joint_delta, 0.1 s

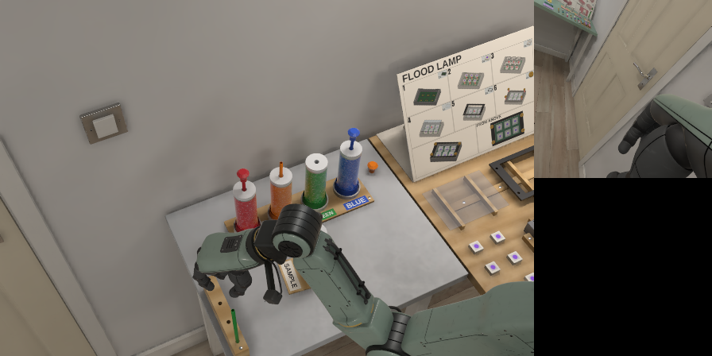R joints -56 27 122 5 -109 -3, 366 486 267, 3 7 -100, 46 89 7, 16, tips 20 32 149, 20 80 150, 8 52 90, -13 48 79. Torso joints 660. Camera -217 495 1339, 60 -11 -79, -21 -98 -2

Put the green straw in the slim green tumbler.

R499468511499523498499t500499500i500499500m499500500r500500499
